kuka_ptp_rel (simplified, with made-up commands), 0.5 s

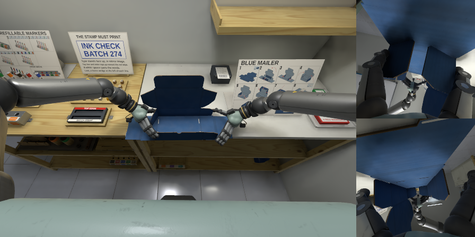R joints 86 51 -126 87 -20 38 -40, 522 -185 34, -5 75 -66, -100 0 8, 126, tips 0 -102 125, 23 102 129, 0 102 129, -23 102 129. L joints 86 42 -119 86 -32 34 -35, 524 117 42, -16 -66 -73, 98 -4 -18, 126, tips 0 90 135, 23 -64 150, 0 -78 144, -23 -84 140. Torso joints 753. Base. Head 1 55. Camera 127 0 669, 57 1 -82, 1 -100 0

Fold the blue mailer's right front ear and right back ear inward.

R: PTP_REL {A1 -0.83, A2 -0.55, A3 0.41, A4 -0.58, A5 -0.09, A6 -0.22, A7 -4.78}
L: PTP_REL {A1 -0.12, A2 -0.08, A3 -0.03, A4 -0.16, A5 0.07, A6 0.03, A7 -0.06}
L: SET_index({index_x 0.0, index_y -1.3, index_z -1.3})
L: SET_ring({ring_x 0.0, ring_y 3.8, ring_z 0.6})
SET_torso({t1 1.0})
